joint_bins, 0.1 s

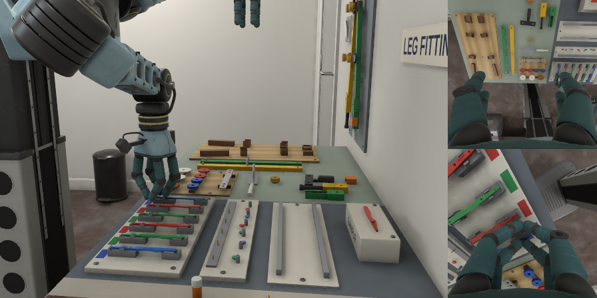R joints 59 49 -105 130 48 -76 -60, 264 -136 30, 0 0 -100, -86 51 0, 0, tips 19 -5 131, 19 8 130, -19 8 131, -19 -7 131. L joints 115 39 -92 102 -68 99 -25, 434 126 386, 0 0 -100, 0 -100 0, 112, tips 19 66 131, 19 -66 131, -19 -66 131, -19 66 131. Torso joints 776. Base. Camera 515 -957 316, -13 97 -23, 99 13 -1

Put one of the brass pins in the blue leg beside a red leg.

128 128 128 128 128 128 127 0 128 128 128 128 128 128 128 128 128 128 128 128 128 128 128 128 128 128 128 255 128 128 128 128 128 128 128 128 128 128 128 128 128 128 128 128
